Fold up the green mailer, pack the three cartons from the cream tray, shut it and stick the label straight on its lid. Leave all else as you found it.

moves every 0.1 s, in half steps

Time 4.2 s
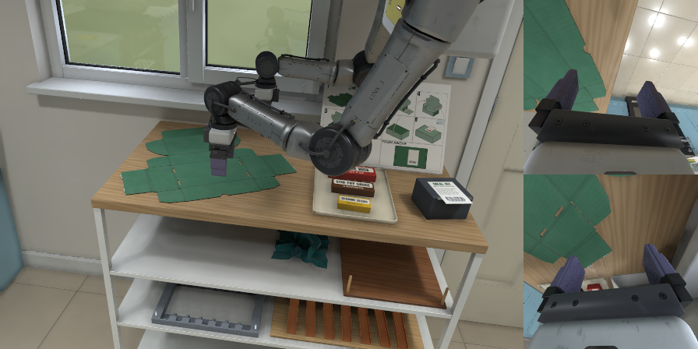C529 R511629591500600500512500599094e592582590 L483627499500600500487500401094e546586447

hold
R500496500 L500496500
R500486500e500486500 L500486500e500486500
R500478500e500476500 L500478500e500476500
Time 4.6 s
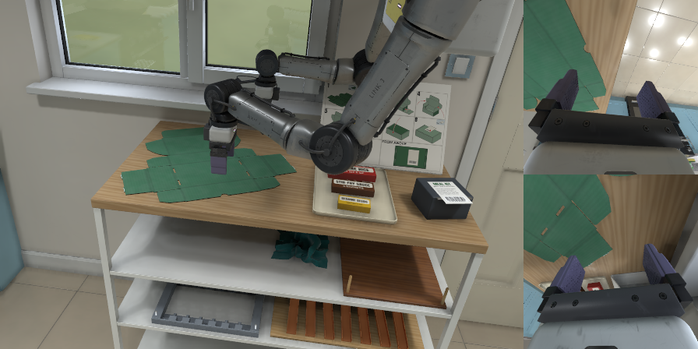C529 R511627591500600500512500599094e592581590 L484625499500600500487500401094e546585447

R499482502e500480500 L499484502e500480500
L500496500
hold
hold
R500500500
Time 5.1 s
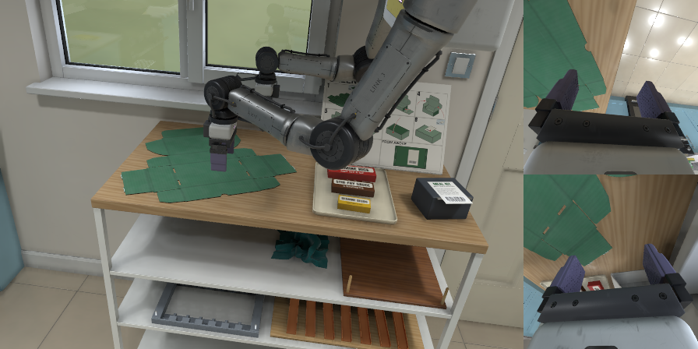C529 R511626591500600500512500599094e592579590 L483624499500600500487500401094e546582447

hold
L501500498
L502502494499502502500
L503506485498508503500
L505510474497514508500
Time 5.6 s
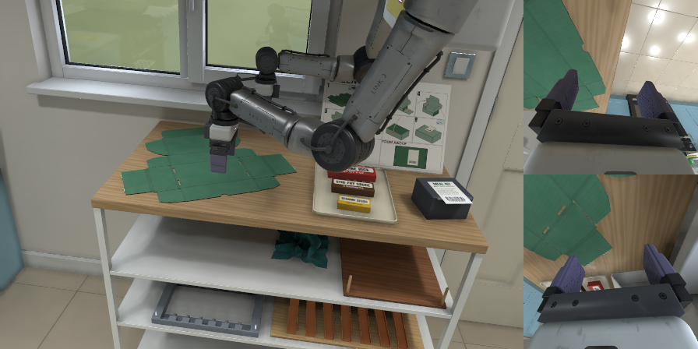C529 R511626591500600500512500599094e592579590 L484625497498600499483499401094e547583445

L509512464494520511500e508510452
L515514456492524511500e509510437
L524518448491532513500e515508426
L534520443491538513500e522508417
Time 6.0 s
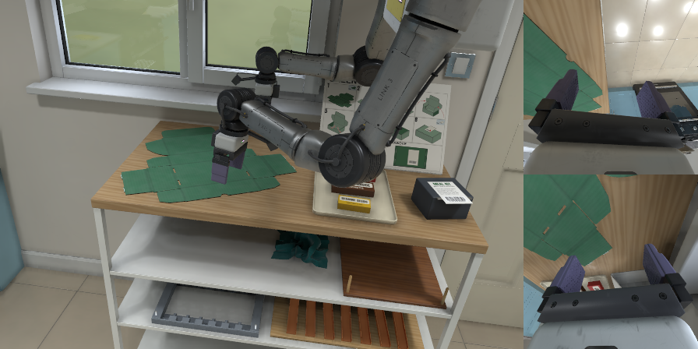C529 R511626591500600500512500599094e592579590 L488628487488599494463490407094e549585433

L545522439489544512500e524504406
L557522436488548509500e526498397
L573522435488552506500e529490393
L587522435489556502500e531484391
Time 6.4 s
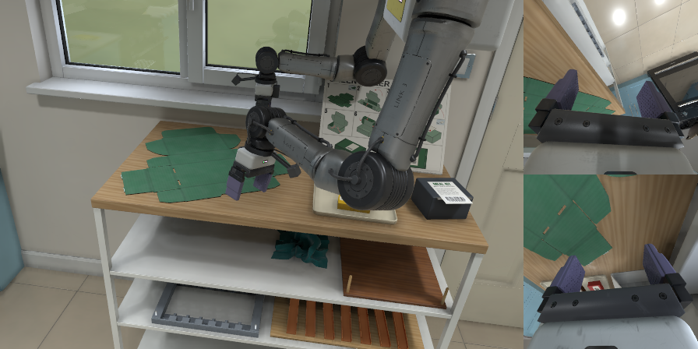C529 R511626591500600500512500599094e592579590 L502633473479597492433480429094e555585411

L599520434491558498500e531476391
L610514432492556494500e532466392
L617510432492556491500e532458397
L620504435494554488500e528454404
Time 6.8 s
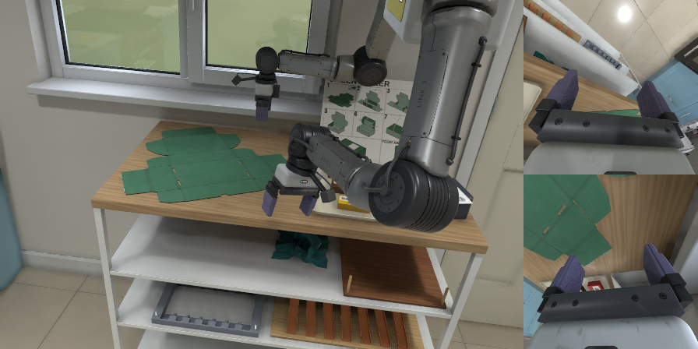C529 R511626591500600500512500599094e592579590 L527636458480598495408480465094e562578387

L620496435496550485500e526450410
L617488439497544483500e522448419
L608484445500540483500e518450431
L596482451500534483500e516454442
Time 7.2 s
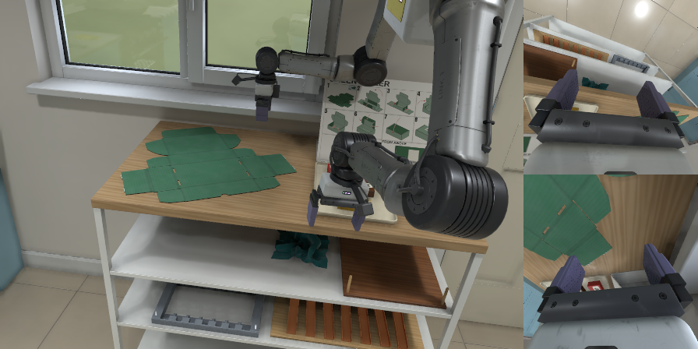C529 R511626591500600500512500599094e592579590 L549633447490599499401490494094e567566369

L581482458501528486500e512460454
L562482466501520488500e508466466
L545486476500514490500e505476476
L525492486499508494500
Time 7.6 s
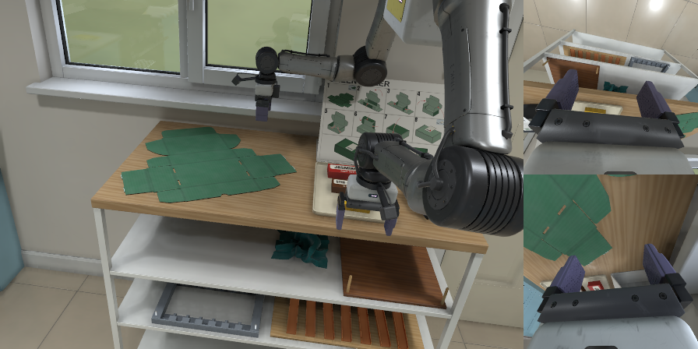C529 R511626591500600500512500599094e592579590 L564629438500600500401500512094e570559361

L510498497
hold
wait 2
R500500497
R495498486499498502500
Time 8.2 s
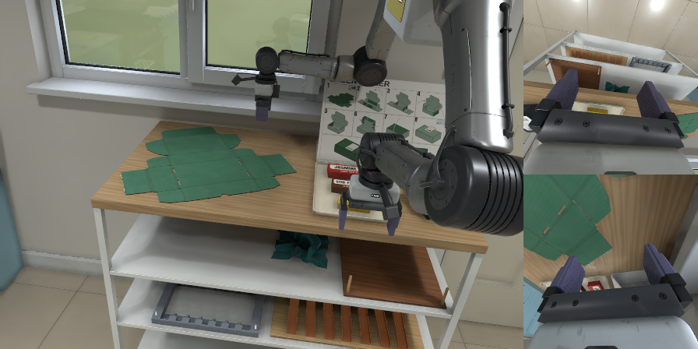C529 R511626591500600500513500599094e592579590 L565629438500600500401500512094e570558361

R486496465496494502500
R475494439495490504500e479506487
R467492413494486505500e472506484
R462486390491482506500e464508478
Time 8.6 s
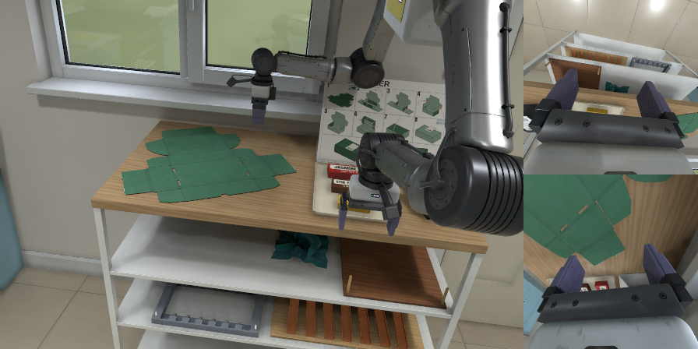C529 R506625579497600496505504600094e589580587 L565629439500600500401500512094e570558361

R461478364490478507500e457510471
R462468346488474509500e452510467
R471460334487472511500e447508464
R479452323486468512500e442506460
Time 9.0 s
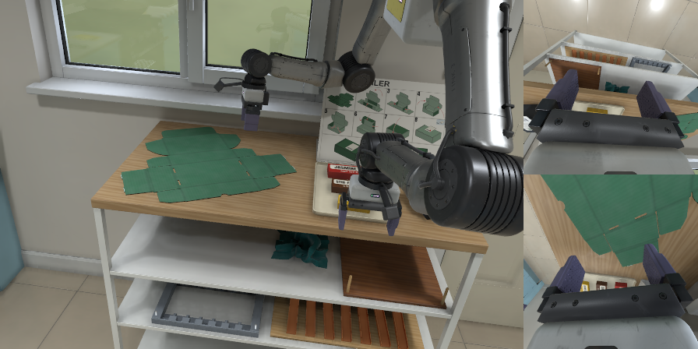C529 R498618546493599487486512598094e578582580 L565629439500600500401500512094e570559361

R492444318486466512500e439502458
R508438320486464512500e438498457
R523438328487462511500e438496457
R538438337489462512500e438492457
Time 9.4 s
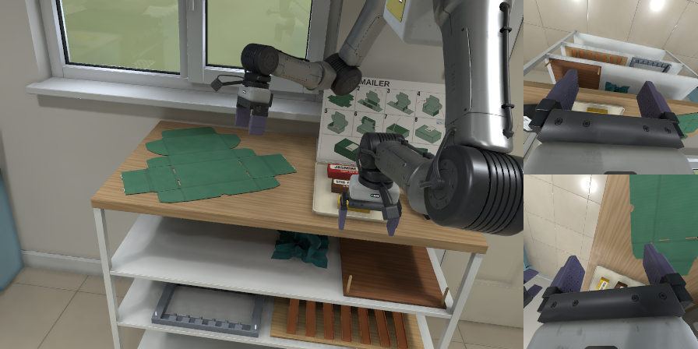C529 R500605507489596476459518590094e565582570 L565629439500600500401500512094e570559361

R551440354492464511500e442490460
R561444373493464510500e447486461
R565452391494466508500e452486464
R564462413497470508500e458486469
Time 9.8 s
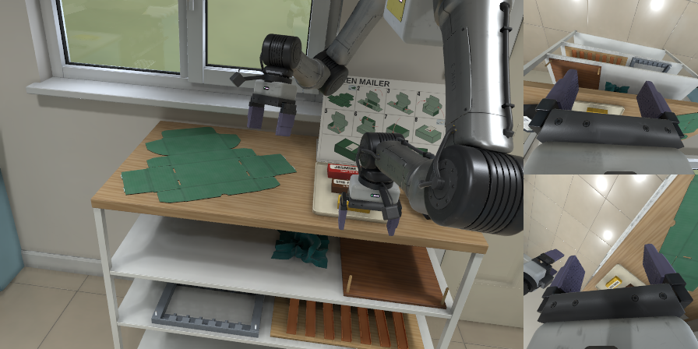C529 R512593479489594468436517575094e553579561 L565629438500600500401500512094e570558361

R560470432497474508500e465488474
R552476449498478506500e470488480
R543484465498484503500e477490483
R529490477499488502500e486492489
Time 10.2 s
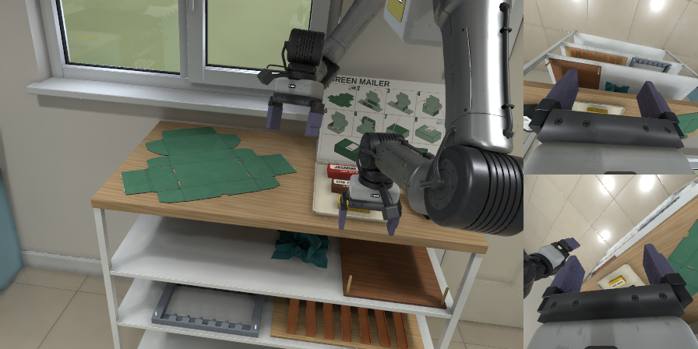C529 R524588467489593465424515563094e546577557 L565629438500600500401500512094e570559361

R516496489e492496494
R505498496500498500500e497498498
hold
hold
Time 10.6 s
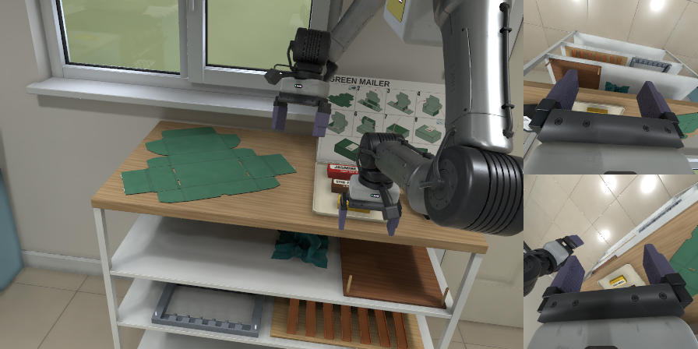C529 R526587466490593465422514561094e545576556 L565629438500600500401500512094e570559361

hold
B502500497
B506500490
B512500481
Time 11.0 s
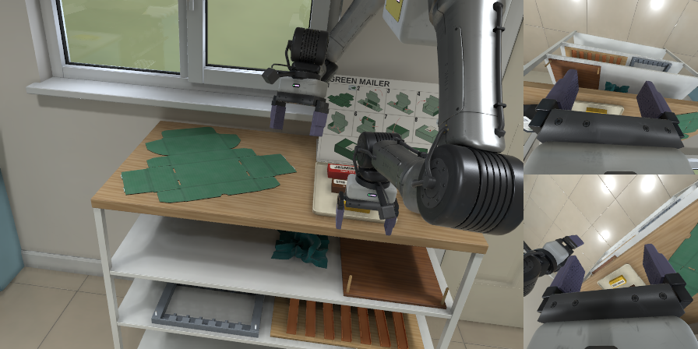C529 R524587467489593465423515562094e545576556 L563629439500600500401500514094e567559361

B518500472
B524501463
B529502455
B534503448
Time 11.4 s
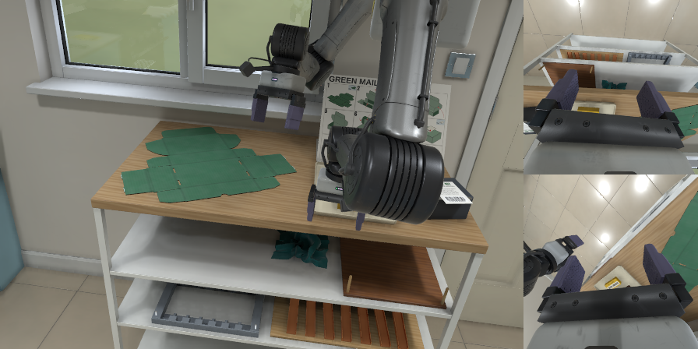C529 R511587477485593467431515571094e543576563 L546629445500600500403500526094e544559366

B539505441
B544507435
B548510430
B550514426
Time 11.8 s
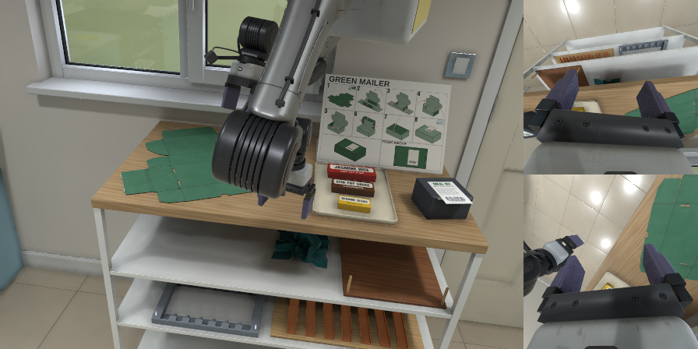C529 R490587494479593470447514583094e539576572 L518629455500600500411500545094e502559378

B552517423
B553520421
B553524419
B551528419
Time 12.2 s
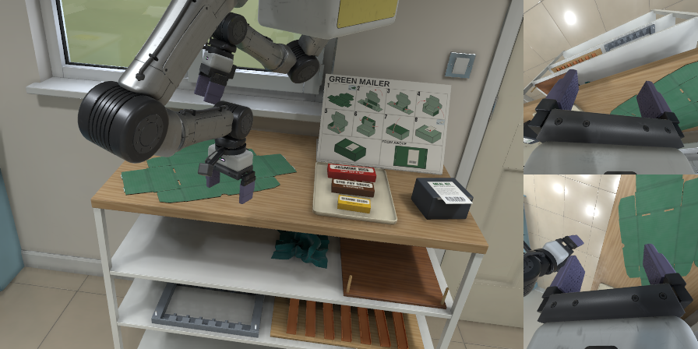C529 R468587515472593476469515594094e535576579 L486629470500600500424500565094e453559400

B548531420
B545532422
B542533425
B537534429
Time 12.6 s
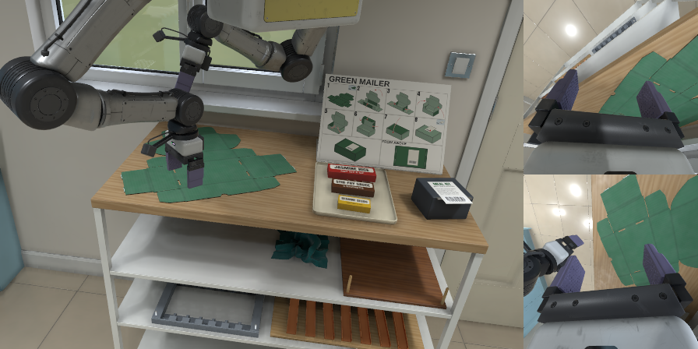C529 R451587534468593483491514599094e531576581 L458629486500600500442500581094e409559426

B531533433
B527531439
B522528446
B518525453
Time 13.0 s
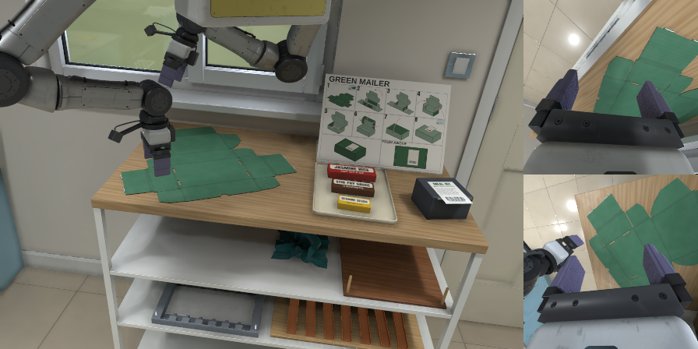C529 R441587546465593490509514599094e528576578 L439629498500600500457500590094e379559450

B514520461
B510516470
B506512478
B504507487
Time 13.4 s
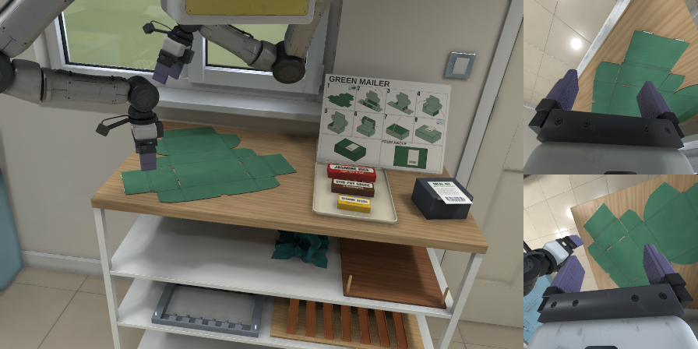C529 R438587551464593492517515597094e527576576 L432629504500600500465500594094e366559463

hold
hold
hold
hold
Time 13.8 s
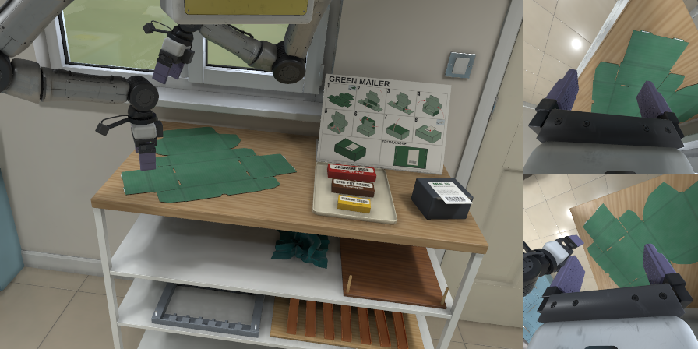C529 R438587551464593493518514597094e527576576 L432629504500600500465500594094e365559464

hold
R503502500
R510512503501500498500
R525526506502498497500e530508493
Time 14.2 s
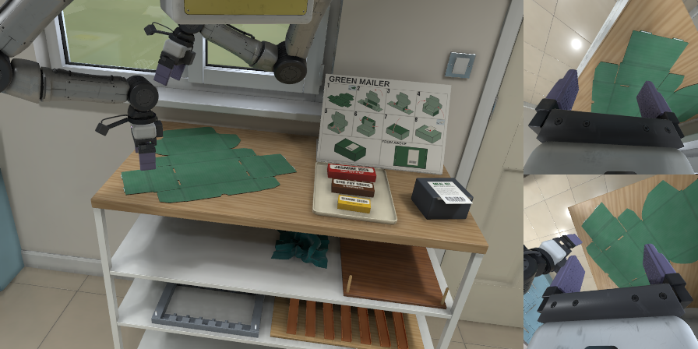C529 R439589552465593493518514597094e528576576 L432629504500600500465500594094e365559464

R541542508502496497500e551512488
R560556509504494495500e571514485
R578566508506492492500e585512478
R594574504507488490500e600508472
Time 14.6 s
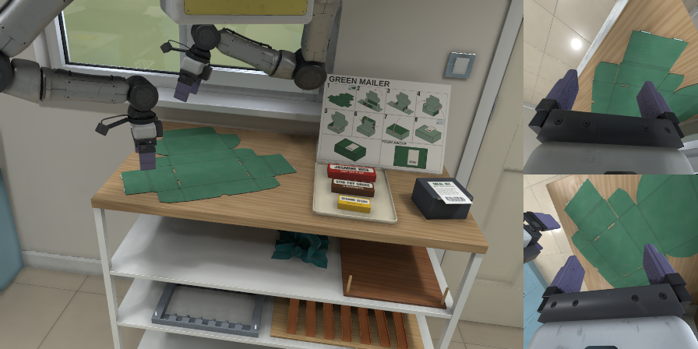C529 R454602554470595495513510599094e542579573 L432629504500600500465500594094e365559464

R609578501508486489500e611502470
R622578496509484487500e619494466
R633574488508482486500e623484461
R637566482506478485500e620472462
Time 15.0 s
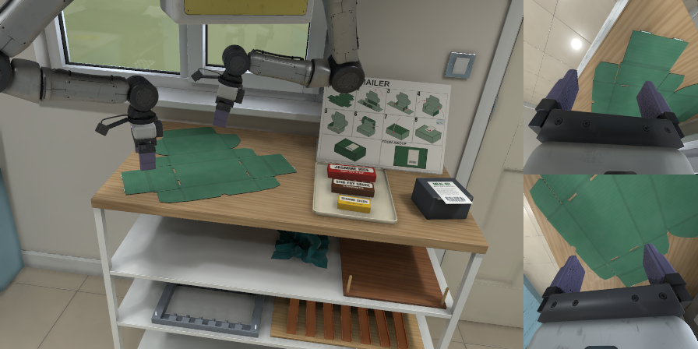C529 R481619552480598497500503600094e568578565 L432629504500600500465500594094e365559464

R641556477507476483500e616462464
R641544474507474483500e609454466
R632532473506474485500e600450469
R622524473503476485500e586448474
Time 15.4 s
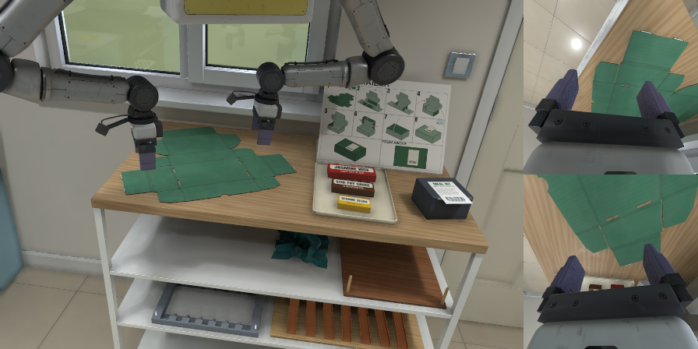C529 R511627547492600500481499598094e592568558 L432629504500600500465500594094e365558464

R606514474502478487500e571450481
R588508478501478488500e558454486
R567504483500482493500e543462489
R547500487501488496500e529472494
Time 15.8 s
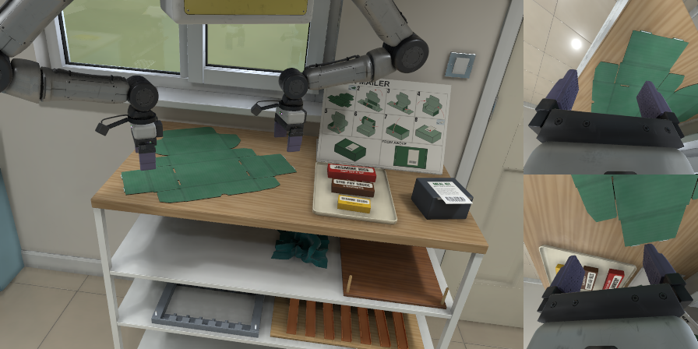C529 R529629542499600500466500594094e606558554 L432629504500600500465500594094e365558464

R525500493501494496500e515486496
R508500499
hold
hold
hold
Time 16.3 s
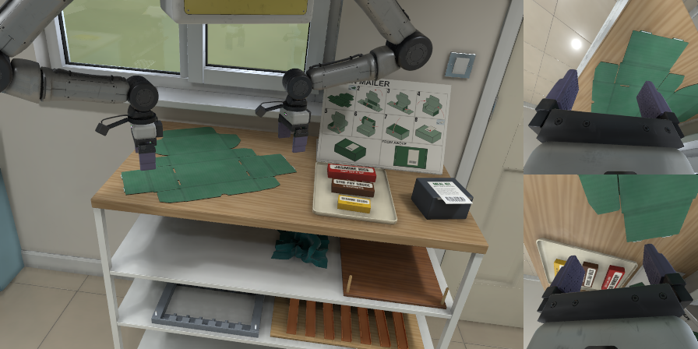C529 R531629542500600500465500594094e607556554 L432629504500600500465500594094e365558464

R498518499500500500460 L500518500500500500460
R498536499500500500460 L500536503500500500460
R497544498500500500460 L502544501500500500460
R497544500500500500460 L499544502499500502460
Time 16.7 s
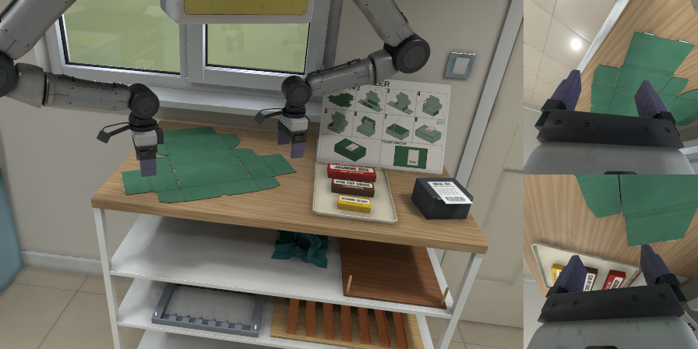C529 R531635542500600500465500594082e606558553 L432635505500600500465500594082e367560464

R497544500500500500460 L499544502499500502460
R497542500501500498460 L500542503500500500460
R497542500501500498460 L500542500500500500460
R496544499500500500460 L500542500500500500460
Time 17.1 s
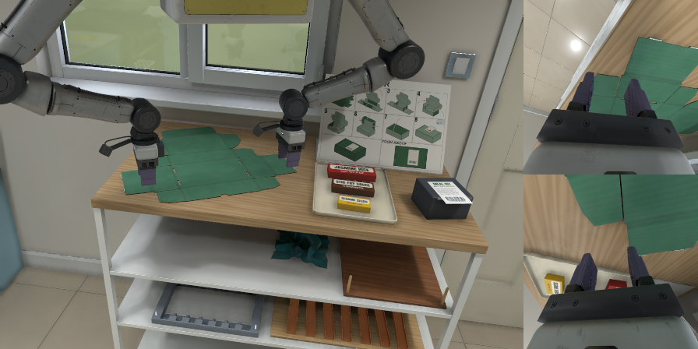C529 R530645542501600501465500594046e602562551 L432645505499600500465500594046e370564465

R497544500500500500460 L500544503499500502460
R497540500500500500463 L500542503499500502463
R500532500 L502532501
R500520500 L500520500
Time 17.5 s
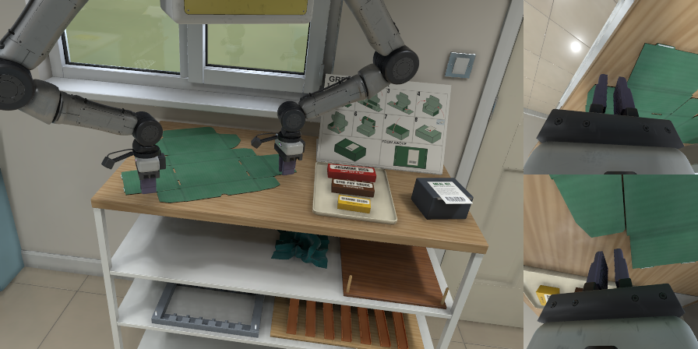C529 R530654542501600501465500594010e599566550 L432654505498600499465500594010e373567467

R500510500 L500510500
hold
R500500500
hold
R500502500 L500502500
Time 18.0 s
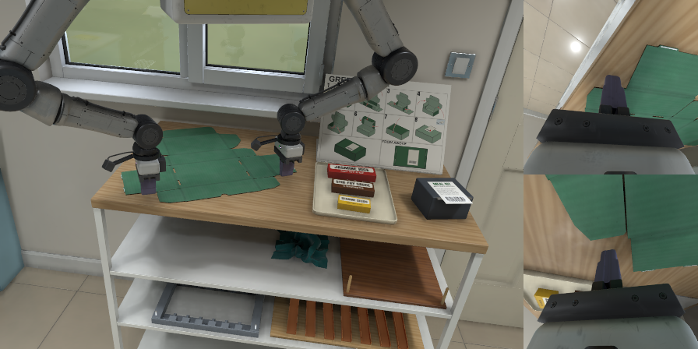C529 R530655542501600501465500594000e598566550 L432655505498600499465500594000e374567467

R498514499 L500514500
R497526498 L502526501
R495526496 L503526502
R494518498 L506518502
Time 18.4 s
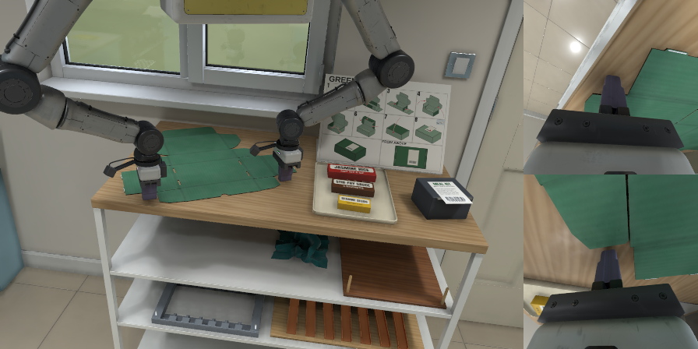C529 R529660541501600500465500594000e596568549 L432660505498600499465500594000e376569468

R492510497 L508508503
R488506496 L512506504
R484506495 L518506506
R479504492 L521504508
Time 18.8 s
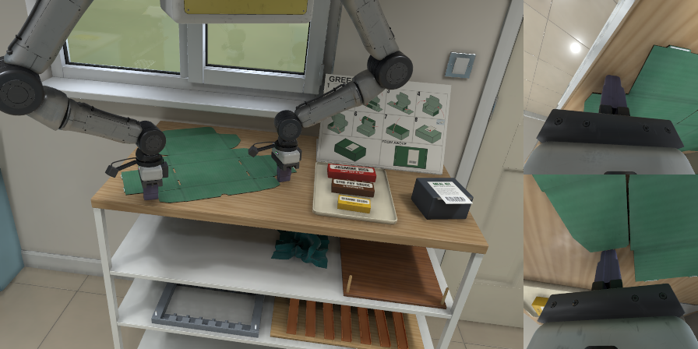C529 R528660541502600501465500594000e595569549 L434660506498600499465500594000e377570468

R485500494 L518500506
R485496494497502500500 L512496504500500497500
R485494494487502498500 L512494504489500492500
R483490493475500494500 L512490501477500488500
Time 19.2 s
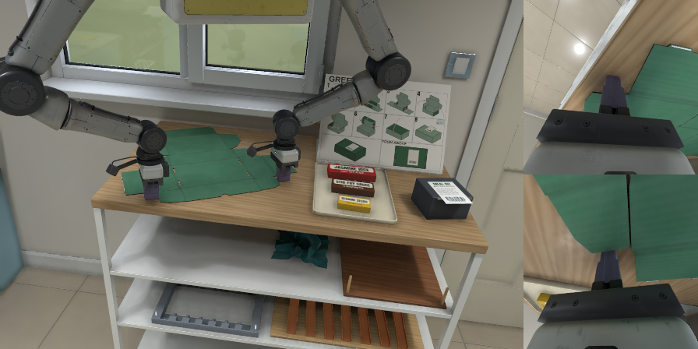C529 R528659541506600495466507594000e594570549 L434659506499600492465507594000e377570469

R476488475468500493500 L506488485473500485500
R470488453469500495500 L501488466473500485500
R472484457480500497500 L504484468483500490500
R477478481 L513478492
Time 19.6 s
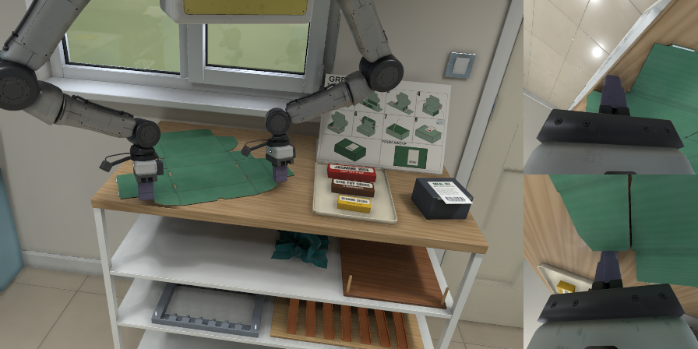C529 R525656535512597479467524591000e591572551 L432656500504597477466523591000e373568471

R479470492 L524472505499498494500
R476466489500500507500 L528466509502498494500
R467462488507500510500 L536462512510500497500
R459462485514500511500 L544462515519500501500
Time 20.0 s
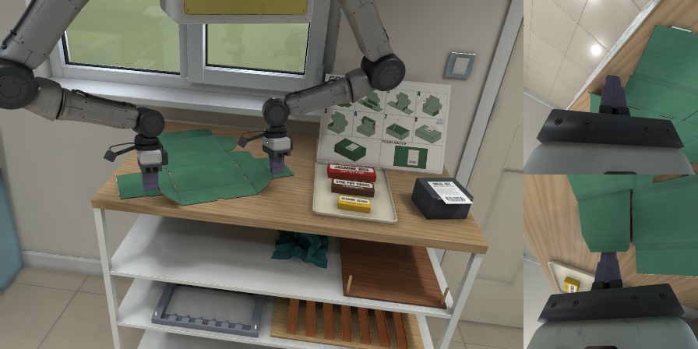C529 R521649533509598483466519592000e591571551 L436649502504598481466520592000e373567470

R454466481522502511500 L549466514524500505500
R451470479524502511500 L553472516525500506500
R443482476520500510500 L559482518521500505500
R438494477514500508500e457530481 L561494522518500503500
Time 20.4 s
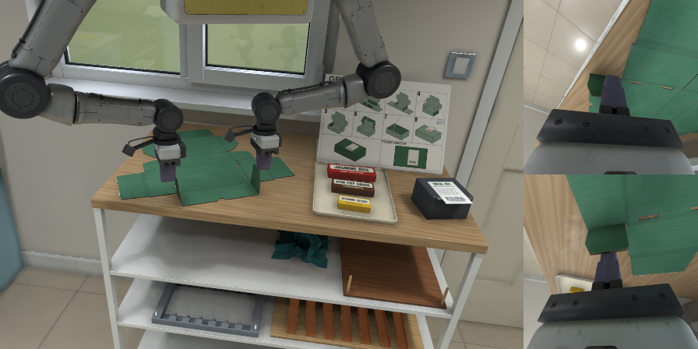C529 R509644529502600498465503594000e587575545 L448644506500600497465503594000e379572468

R438512479508500506500 L561512525
R444528481501500506500 L556528522504500498500
R457538484 L545538516501500496500e538524523
R467542488498500503500 L533542509501500496500
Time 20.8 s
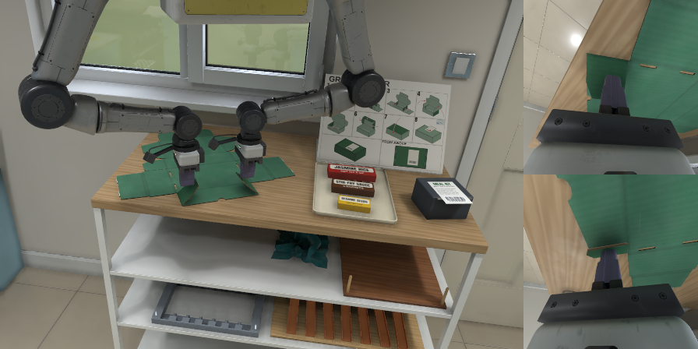C529 R499650525499600499466500594000e577581542 L459650510501600500465500594000e389578472

R478542493 L518542509502500497500
R488536496500500503500 L512536504
R494526498500500503500 L506526502
R498508499 L502508501
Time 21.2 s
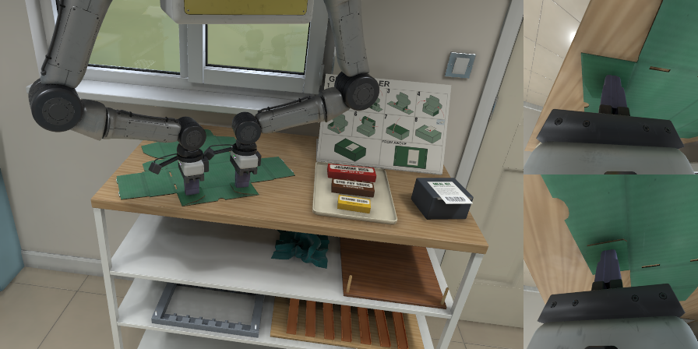C529 R496657524497600499466500594000e573583540 L461657511502600501465500594000e394581473

R506460502 L494460501
R514416508 L486416499
R525404526 L465404504
R538416546 L440416511
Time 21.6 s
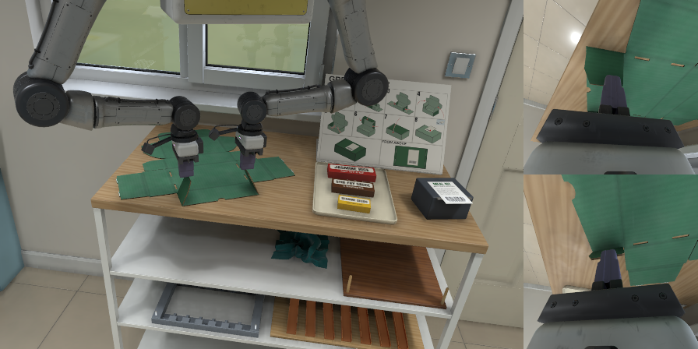C529 R500640528497600499466500594000e579580543 L456640511503600501465500594000e387577471

R551452570 L416450520
R557486584 L403486528
R545512598 L404512543
R527524602500500497500 L413526560
